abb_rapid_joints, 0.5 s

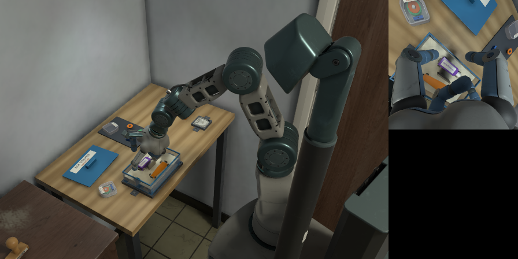R joints 48 -79 20 118 8 21 104, 566 69 848, 37 8 -92, 22 -97 0, 92, tips 0 -56 158, 49 0 157, 0 56 158, 24 0 99. Torso joints 530. Base. Camera -260 649 1827, 54 -54 -65, -70 -71 0
MoveAbsJ [48.0,-79.4,19.9,117.6,7.5,21.0,104.4], vmax, fine, tool0;
g_MoveTo 92.3;
Set_thumb [0.0,-55.5,157.7];
Set_index [49.2,0.0,157.5];
Set_middle [0.0,55.8,157.7];
Set_ring [23.8,0.0,98.6];
Set_torso [529.9];
Set_base [0.0,0.0,0.0];

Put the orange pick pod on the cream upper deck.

MoveAbsJ [54.7,-77.2,17.1,117.2,12.6,18.8,91.6], vmax, fine, tool0;
g_MoveTo 92.9;
Set_thumb [0.0,-55.4,157.7];
Set_index [48.7,0.0,157.0];
Set_middle [0.0,55.9,157.6];
Set_ring [23.4,0.0,99.0];
Set_torso [528.1];
Set_base [0.1,0.0,0.0];
